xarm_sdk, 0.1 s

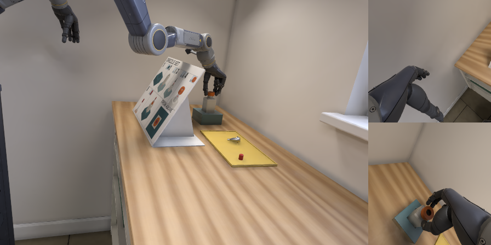R 673 -339 977, 0 1 -100, 91 -42 0, 42, tips 15 19 124, 24 76 126, 7 75 126, -10 39 63, -22 39 58. L 387 199 1131, 0 0 -100, -91 -42 0, 96, tips 15 12 123, 21 -106 124, 4 -106 125, -13 -107 122, -28 -104 102. Base. Camera -421 -699 1184, 88 38 -30, 43 -90 12
right.set_servo_cartesian([673.2, -338.8, 977.2, 180.0, -0.3, 64.9])
right.set_gripper_position(368)
right.move_thumb(15.5, 18.8, 124.3)
right.move_index(23.9, 75.7, 125.7)
right.move_middle(6.6, 75.1, 125.6)
right.move_ring(-9.8, 39.4, 63.4)
right.move_little(-21.7, 39.3, 58.0)
left.set_servo_cartesian([386.5, 199.3, 1131.3, 179.8, -0.2, -65.2])
left.set_gripper_position(850)
left.move_thumb(15.1, 12.0, 123.1)
left.move_index(21.1, -105.7, 124.2)
left.move_middle(4.0, -106.2, 125.3)
left.move_ring(-12.5, -106.9, 121.5)
left.move_little(-28.1, -104.4, 102.2)
base.move(0.0, 0.0, 0.0)

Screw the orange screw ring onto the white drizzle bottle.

right.set_servo_cartesian([673.6, -339.1, 977.5, 180.0, 0.0, 42.6])
right.set_gripper_position(305)
right.move_thumb(15.5, 22.8, 124.3)
right.move_index(23.9, 70.7, 125.7)
right.move_middle(6.6, 70.6, 125.6)
right.move_ring(-9.8, 39.8, 65.2)
right.move_little(-20.7, 39.3, 59.7)
left.set_servo_cartesian([386.6, 199.3, 1131.2, 179.8, -0.2, -65.2])
base.move(0.1, 0.1, 0.0)
